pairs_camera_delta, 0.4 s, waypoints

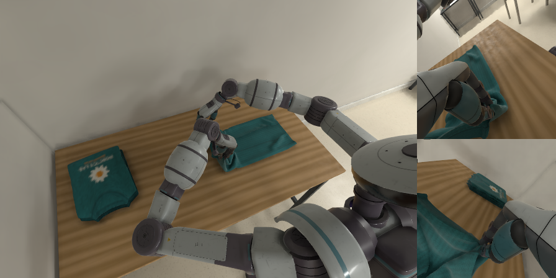R -16 -76 1199, -13 62 77, -91 24 -35, 0, tips 21 46 154, 30 64 155, 6 62 154. L 76 86 1085, -13 62 77, -91 24 -35, 0, tips 21 -44 154, 29 -64 155, 7 -62 154. Base. Camera 1080, 3 -59 -81

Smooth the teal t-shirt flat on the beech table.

R: position x=-21 y=+16 z=+8 rotation rx=+1.2 ry=+1.7 rz=-1.2 thumb thumb_x=+5 thumb_y=+37 thumb_z=-16 index index_x=-1 index_y=-25 index_z=-12 middle middle_x=+1 middle_y=-11 middle_z=-6 | L: position x=-20 y=+16 z=+6 rotation rx=+1.2 ry=+1.7 rz=-1.2 thumb thumb_x=+5 thumb_y=-38 thumb_z=-16 index index_x=+0 index_y=+23 index_z=-11 middle middle_x=-1 middle_y=+11 middle_z=-6 | base forward=+0 left=+0 turn_left=+0.0
